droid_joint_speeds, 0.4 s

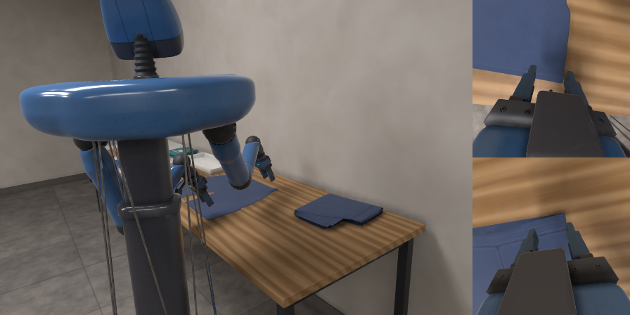R joints 17 38 76 -17 -95 41, 656 -461 79, 19 -37 -91, -88 -47 0, 54. L joints -48 8 123 7 -105 -11, 363 -137 81, 21 -40 -89, -88 -47 0, 54. Torso joints 589. Base. Camera -1047 -221 628, 97 -4 -24, -6 -100 -5

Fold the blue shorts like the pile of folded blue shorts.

[0.00, 0.00, -0.02, 0.00, 0.02, 0.01, 0.43, 0.00, -0.01, -0.02, 0.00, 0.03, -0.01, 0.43, -0.001, 0.000, 0.000, 0.000]
